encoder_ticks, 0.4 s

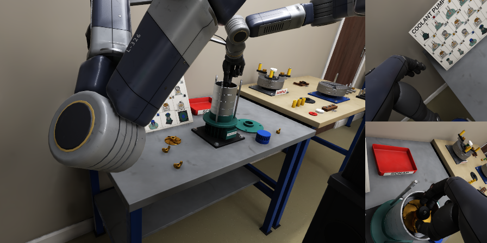R joints 23 81 -107 91 47 -90 119, 522 -129 239, 1 1 -100, 73 -68 0, 29, tips 15 25 124, 24 69 125, 6 69 125, -10 40 66, -22 40 59. L joints 92 41 -67 127 47 -94 8, 383 330 336, 0 0 -100, -100 0 0, 96, tips 15 12 123, 21 -106 124, 4 -106 125, -13 -107 122, -28 -104 102. Torso joints 708. Base. Camera -222 424 491, 80 -40 -43, -41 -91 8
2311,2970,836,3080,2579,1029,3397,29,15,25,124,24,69,125,6,69,125,-10,40,66,-22,40,59,3095,2513,1283,3495,2584,974,2136,96,15,12,123,21,-106,124,4,-106,125,-13,-107,122,-28,-104,102,708,0,0,2048

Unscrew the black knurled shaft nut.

2219,2935,900,2941,2656,876,3565,29,15,25,124,24,69,125,6,69,125,-10,40,66,-21,40,58,3096,2513,1284,3497,2585,973,2136,96,15,12,123,21,-106,124,4,-106,125,-13,-107,122,-28,-104,102,708,0,0,2048
